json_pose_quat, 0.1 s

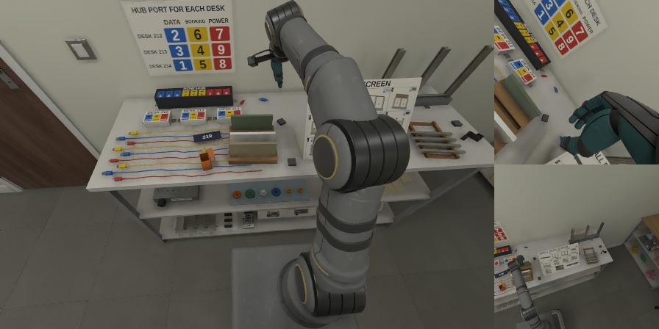R 584 23 335, -2 -21 -98, 100 -2 -1, 22, tips 12 22 104, 18 56 106, 4 57 105. Base. Camera 13 154 694, 59 -4 -81, -6 -100 0
{"arm": {"position": [0.584, 0.023, 0.335], "rotation": [0.069, 0.709, 0.697, -0.080], "gripper": 0.022, "thumb": [0.012, 0.022, 0.104], "index": [0.018, 0.056, 0.106], "middle": [0.004, 0.057, 0.105]}, "base": [0.000, 0.000, 0.000]}

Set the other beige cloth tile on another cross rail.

{"arm": {"position": [0.580, 0.030, 0.335], "thumb": [0.013, 0.022, 0.105]}}
